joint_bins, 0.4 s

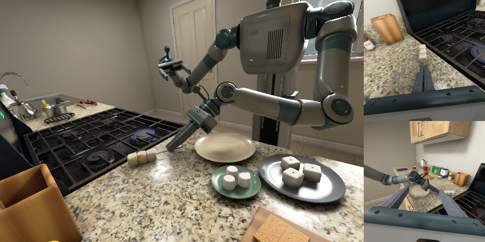R joints 1 47 18 130 -77 61 -23, 502 -265 234, 50 84 -22, 83 -54 -14, 101. L joints 44 10 -54 92 -164 61 31, 760 -85 27, 71 -41 -57, -50 -87 0, 2. Torso joints 775. Camera 1071 296 308, -66 -66 -36, -67 73 -11

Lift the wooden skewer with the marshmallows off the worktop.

132 128 123 128 126 128 129 106 139 146 134 152 160 140 113 0 128
